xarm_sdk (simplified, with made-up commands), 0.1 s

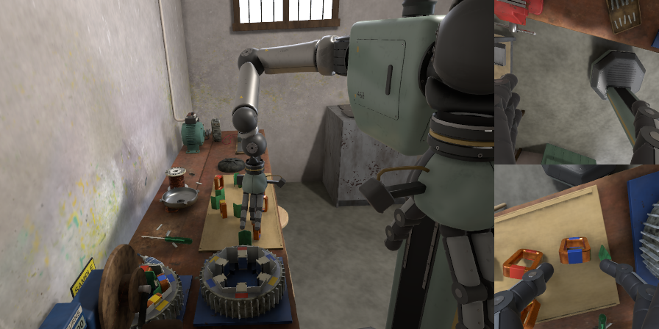R 378 -216 103, 1 3 -100, 36 93 3, 53, tips 0 -36 145, 23 103 129, 0 35 147, -23 99 132. L 303 450 400, 0 0 -100, 0 -100 0, 126, tips 0 76 145, 23 -74 147, 0 -74 147, -23 -74 147. Base. Camera 529 684 649, -13 -92 -38, -99 16 -4
right.set_servo_cartesian([377.6, -216.4, 103.2, 178.3, 0.1, 159.0])
right.set_gripper_position(360)
right.move_thumb(0.0, -36.3, 144.8)
right.move_index(23.0, 102.6, 129.2)
right.move_middle(0.0, 34.9, 146.9)
right.move_ring(-23.0, 99.4, 132.0)
left.set_servo_cartesian([302.7, 450.0, 399.8, 179.9, 0.1, 0.0])
left.set_gripper_position(850)
left.move_thumb(0.0, 75.7, 144.9)
left.move_index(23.0, -74.1, 146.5)
left.move_middle(0.0, -74.1, 146.5)
left.move_ring(-23.0, -74.1, 146.5)
base.move(0.0, 0.0, 0.0)

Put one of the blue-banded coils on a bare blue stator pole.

right.set_servo_cartesian([377.2, -215.9, 96.6, 178.2, 0.1, 159.1])
right.set_gripper_position(363)
right.move_thumb(0.0, -36.6, 144.8)
right.move_index(23.0, 102.5, 129.3)
right.move_middle(0.0, 34.5, 146.9)
right.move_ring(-23.0, 103.8, 127.7)
left.set_servo_cartesian([302.8, 450.3, 399.7, 179.9, 0.1, 0.0])
base.move(0.0, -0.1, 0.0)
